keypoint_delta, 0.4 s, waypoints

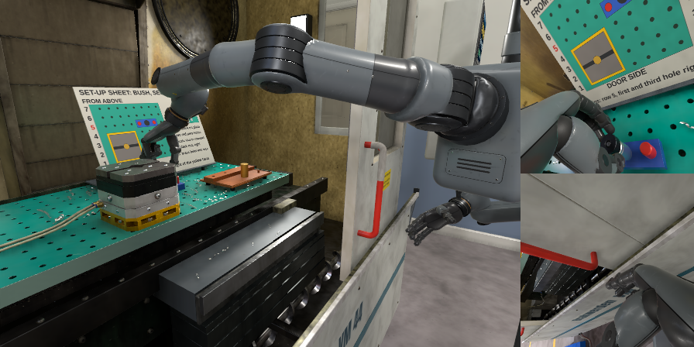R 496 376 826, -57 8 -82, -65 56 50, 96, tips 17 -13 122, 29 106 123, 6 107 125, -18 107 121. L -272 190 827, 1 100 0, 98 -1 -18, 29, tips 20 -23 123, 26 -69 125, 6 -69 124, -14 -43 57. Base. Camera 1216, 0 25 97, 100 1 0

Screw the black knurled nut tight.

R500500500500500501500500501t500500500i500500500m500500500r500500500 L500499502493500522506500475t497499500i500500500m500500500r500502508
